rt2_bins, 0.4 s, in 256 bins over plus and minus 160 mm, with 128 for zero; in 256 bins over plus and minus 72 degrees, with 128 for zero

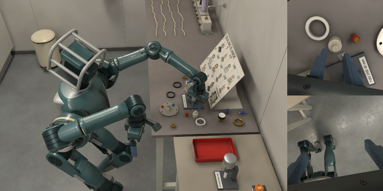R 388 -279 358, 0 0 -100, 0 -100 0, 110. L 587 242 81, 0 0 -100, -91 41 0, 30. Base. Camera 615 -1007 1337, -19 70 -69, 97 23 -3

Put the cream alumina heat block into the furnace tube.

0 128 128 128 128 128 128 0 128 126 110 128 128 128 185 128 128 128
